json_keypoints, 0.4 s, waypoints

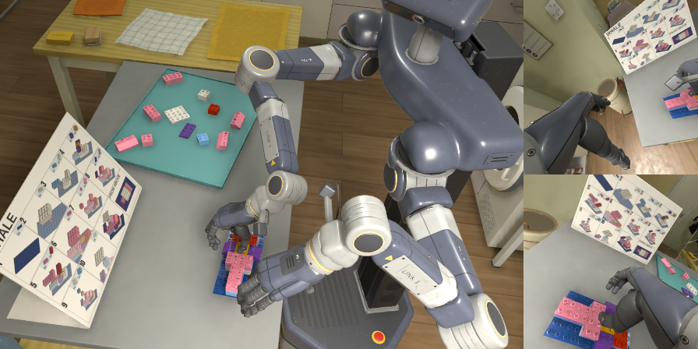R 458 174 88, 7 15 -99, 92 -39 0, 44, tips 15 17 124, 24 76 126, 6 75 125, -10 40 63, -22 40 56. L 391 405 280, 0 0 -100, -100 0 0, 96, tips 15 12 123, 21 -106 124, 4 -106 125, -13 -107 122, -28 -104 102. Base. Camera 508 794 1034, -13 -66 -74, -99 13 5
{"right": {"points": [450.3, 156.2, 206.1, 429.0, 186.2, 87.6, 487.4, 161.4, 87.8], "thumb": [15.2, 17.2, 124.0], "index": [23.9, 75.9, 125.6], "middle": [6.4, 75.4, 125.1], "ring": [-10.1, 40.3, 62.6], "little": [-22.0, 40.1, 56.5]}, "left": {"points": [391.0, 405.5, 400.4, 332.7, 405.1, 280.6, 448.7, 405.2, 280.2], "thumb": [15.1, 12.0, 123.1], "index": [21.1, -105.7, 124.2], "middle": [4.0, -106.2, 125.3], "ring": [-12.5, -106.9, 121.5], "little": [-28.1, -104.4, 102.2]}, "base": [0.0, 0.0, 0.000]}

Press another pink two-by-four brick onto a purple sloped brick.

{"right": {"points": [476.2, 9.6, 206.4, 457.1, 39.9, 87.5, 511.2, 6.0, 87.3], "thumb": [15.2, 18.2, 124.0], "index": [23.9, 76.0, 125.6], "middle": [6.3, 75.5, 125.1], "ring": [-10.1, 40.3, 65.1], "little": [-21.6, 39.7, 58.8]}, "left": {"points": [391.3, 404.9, 400.5, 332.9, 404.4, 280.8, 448.9, 404.5, 280.3]}}
